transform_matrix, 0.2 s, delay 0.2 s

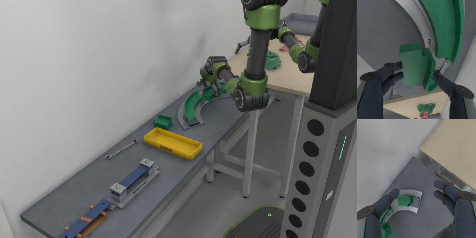R 580 -327 203, 59 13 -80, -35 -85 -40, 70, tips 0 -44 146, 12 43 146, -12 43 146. L 515 -11 103, 15 -34 -93, 99 -1 16, 49, tips 0 33 145, 12 -34 147, -12 -33 146. Base. Camera -567 1112 880, 66 -55 -52, -65 -76 -3
right matrix: 0.731 -0.347 0.588 0.580 -0.510 -0.850 0.132 -0.327 0.454 -0.396 -0.798 0.203; gripper: 0.070; thumb: 0.000 -0.044 0.146; index: 0.012 0.043 0.146; middle: -0.012 0.043 0.146
left matrix: 0.064 0.986 0.151 0.515 0.940 -0.009 -0.341 -0.011 -0.335 0.164 -0.928 0.103; gripper: 0.049; thumb: 0.000 0.033 0.145; index: 0.012 -0.034 0.147; middle: -0.012 -0.033 0.146
base: 0.000 0.000 0.000

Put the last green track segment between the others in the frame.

right index: 0.012 0.043 0.147; middle: -0.012 0.043 0.147
left matrix: 0.110 0.984 0.139 0.607 0.935 -0.055 -0.351 -0.067 -0.338 0.168 -0.926 0.106; gripper: 0.034; thumb: 0.000 0.010 0.138; index: 0.012 -0.013 0.142; middle: -0.012 -0.013 0.142
